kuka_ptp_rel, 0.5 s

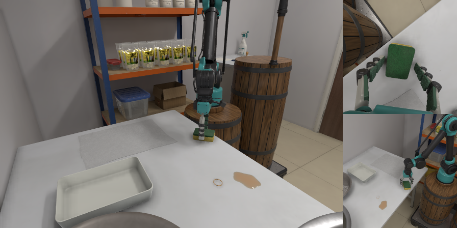R joints -48 14 148 0 90 96, 493 273 32, 0 1 -100, 75 66 1, 85. Camera 1024 942 498, -44 -81 -40, -87 49 -3

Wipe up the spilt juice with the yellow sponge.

PTP_REL {A1 -0.03, A2 0.34, A3 0.35, A4 0.00, A5 0.01, A6 0.03}
GRIP(45.4)
